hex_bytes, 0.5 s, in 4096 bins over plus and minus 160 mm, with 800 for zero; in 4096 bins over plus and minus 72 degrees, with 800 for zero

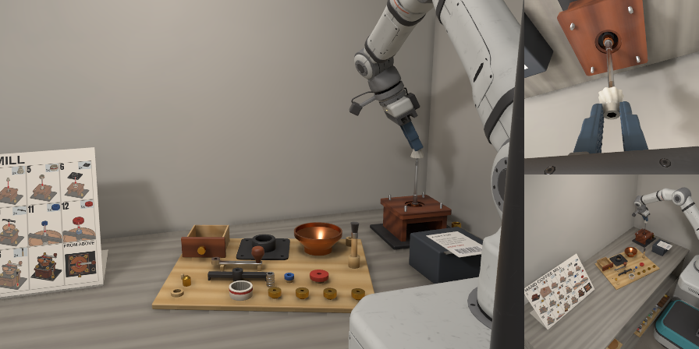R 356 253 1192, 47 88 1, 0 -1 100, 17. Base. Camera 488, -1 26 97, 100 3 0

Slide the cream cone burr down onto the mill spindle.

8C880697D800800800E5D800800800
